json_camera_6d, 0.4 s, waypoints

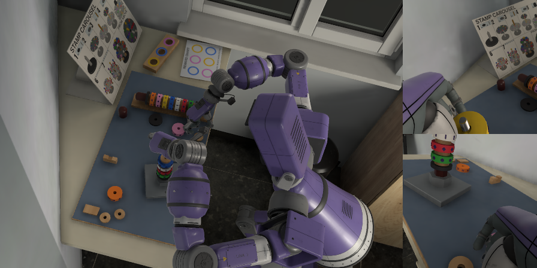R -9 -6 1790, 2 77 64, -92 27 -29, 27, tips 16 18 106, 16 76 108, 6 44 74, -10 40 66. L -107 41 1487, 4 24 97, 89 44 -15, 31, tips 15 -15 110, 15 -78 110, 7 -45 62, -10 -43 56. Base. Camera 1539, 12 -53 -84
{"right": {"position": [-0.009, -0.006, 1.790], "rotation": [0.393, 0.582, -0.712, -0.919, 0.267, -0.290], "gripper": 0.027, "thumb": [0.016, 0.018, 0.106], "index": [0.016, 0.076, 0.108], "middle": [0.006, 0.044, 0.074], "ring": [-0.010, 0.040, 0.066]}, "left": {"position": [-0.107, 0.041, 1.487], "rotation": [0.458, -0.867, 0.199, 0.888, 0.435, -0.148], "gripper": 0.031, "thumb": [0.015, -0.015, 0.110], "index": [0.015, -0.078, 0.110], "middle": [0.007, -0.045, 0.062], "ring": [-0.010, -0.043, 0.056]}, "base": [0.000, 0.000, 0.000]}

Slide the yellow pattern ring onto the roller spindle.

{"right": {"position": [-0.009, -0.006, 1.790], "rotation": [0.393, 0.582, -0.712, -0.919, 0.267, -0.290], "gripper": 0.027, "thumb": [0.016, 0.018, 0.106], "index": [0.016, 0.076, 0.107], "middle": [0.006, 0.044, 0.074], "ring": [-0.010, 0.040, 0.066]}, "left": {"position": [-0.113, 0.071, 1.533], "rotation": [0.465, -0.863, 0.198, 0.884, 0.441, -0.154], "gripper": 0.016, "thumb": [0.016, -0.023, 0.108], "index": [0.016, -0.070, 0.109], "middle": [0.007, -0.044, 0.063], "ring": [-0.010, -0.043, 0.056]}, "base": [0.000, 0.000, 0.000]}
